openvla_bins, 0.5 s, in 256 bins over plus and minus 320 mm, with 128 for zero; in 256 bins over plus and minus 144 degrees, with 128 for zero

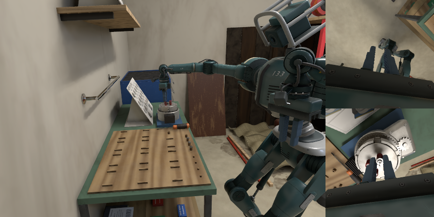R 16 -64 1458, 5 95 30, 24 -30 92, 16. L 341 83 572, 6 95 30, -45 -25 86, 21. Base. Camera 536, -5 -95 -30

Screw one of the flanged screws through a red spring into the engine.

128 128 128 131 181 145 21 128 128 128 128 128 128 49 128 128 128
